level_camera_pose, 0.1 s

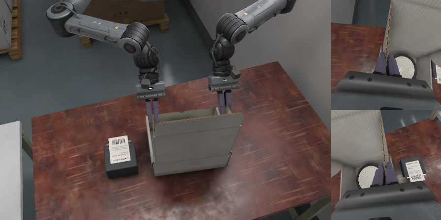R -44 837 575, 10 74 -66, -99 0 -14, 10. L 205 837 610, 10 74 -66, -99 0 -15, 11. Base. Camera 1102, 0 81 59, 100 0 0
R489709394510574434401500486010 L551709403510574434401500485011 B500500500

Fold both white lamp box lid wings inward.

R489709394510574434401500486009 L551709403510574434401500485009
